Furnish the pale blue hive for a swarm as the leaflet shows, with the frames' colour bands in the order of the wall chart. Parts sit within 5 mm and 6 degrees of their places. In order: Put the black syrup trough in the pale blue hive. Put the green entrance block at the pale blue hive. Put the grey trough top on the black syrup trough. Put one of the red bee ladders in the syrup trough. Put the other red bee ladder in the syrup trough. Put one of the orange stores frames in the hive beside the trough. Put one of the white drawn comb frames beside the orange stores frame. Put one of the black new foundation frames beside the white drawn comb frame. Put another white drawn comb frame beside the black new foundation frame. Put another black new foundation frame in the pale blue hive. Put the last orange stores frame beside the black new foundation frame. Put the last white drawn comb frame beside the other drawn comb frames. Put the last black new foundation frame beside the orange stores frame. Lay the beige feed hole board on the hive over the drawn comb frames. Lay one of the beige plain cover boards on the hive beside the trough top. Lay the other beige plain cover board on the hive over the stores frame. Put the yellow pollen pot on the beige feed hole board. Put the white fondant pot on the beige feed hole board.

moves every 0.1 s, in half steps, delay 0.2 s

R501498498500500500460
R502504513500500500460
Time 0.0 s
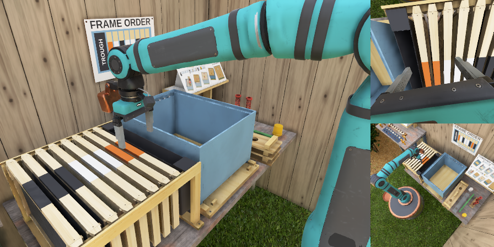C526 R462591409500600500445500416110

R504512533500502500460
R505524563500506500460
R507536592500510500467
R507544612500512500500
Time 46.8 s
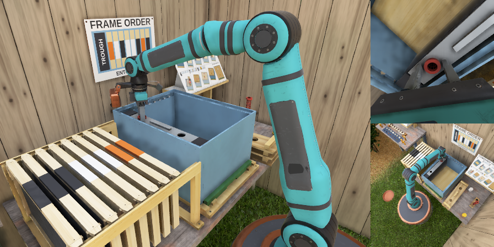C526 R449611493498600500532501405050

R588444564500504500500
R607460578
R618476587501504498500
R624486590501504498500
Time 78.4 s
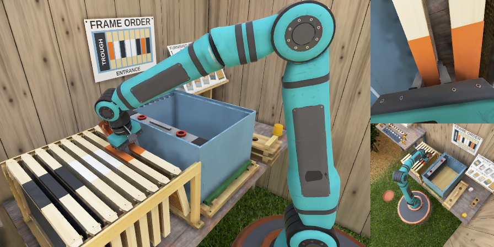C526 R452625436519596521437529428027

R504478505513500489500
R505480503512500491500
R503470502510500490500
R503472499509500492500
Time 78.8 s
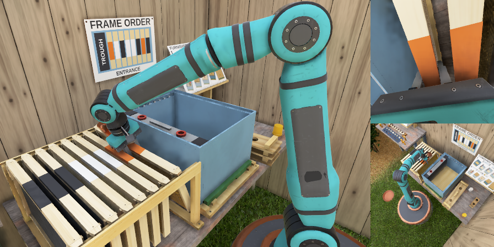C526 R453623436524593528438537430027

R502472501508500491500
hold
R502486501505500496500
hold
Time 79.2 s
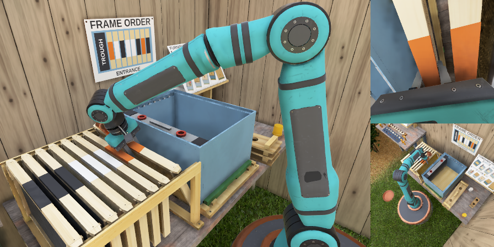C526 R453621436528591531440542432027

hold
R503484499505500496500
R503482499
R503478499
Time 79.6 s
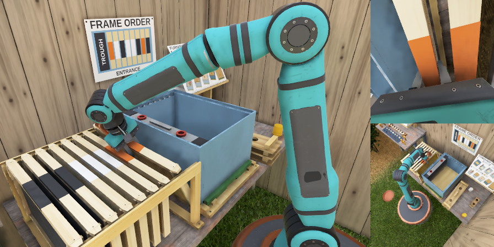C526 R453621437528591532440542432027

R501474498
R502468501504500498500
R502464501
R502464501
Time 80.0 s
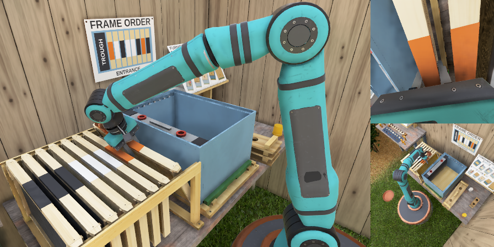C526 R453619436529590532440543432027

R501464498
R501464498
R501464498
R502464501
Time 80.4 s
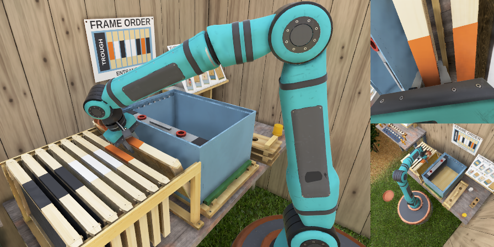C526 R453616437529590532440544433027

R502466501
R502470501
R502474501
hold
